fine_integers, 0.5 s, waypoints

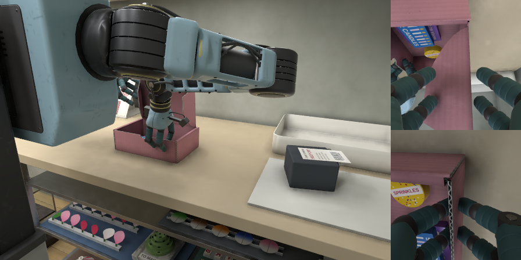R 372 -62 905, 20 17 -96, -98 0 -20, 0, tips 19 -5 129, 19 8 130, -19 7 130, -19 -5 131. L 505 118 1016, 7 -74 -66, 100 2 8, 43, tips 19 29 131, 19 -29 131, -19 -29 131, -19 29 131. Base. Camera -280 -494 1223, 85 40 -33, 43 -90 1
37210,-6214,90490,-20517,20156,-310,0,1898,-466,12903,1857,823,12972,-1857,701,12991,-1857,-530,13076,50545,11755,101648,17082,16861,-6818,4264,1880,2947,13097,1857,-2937,13115,-1857,-2931,13102,-1857,2921,13117,0,0,0

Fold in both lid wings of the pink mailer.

37218,-6201,90527,-20588,20081,-370,0,1798,1434,11803,1857,-2395,10664,-1857,-2747,10377,-1857,3279,9874,50629,11273,101702,17060,16877,-6806,802,1880,1143,12606,1857,-278,12321,-1857,-358,12305,-1857,262,12323,-1,-10,-2
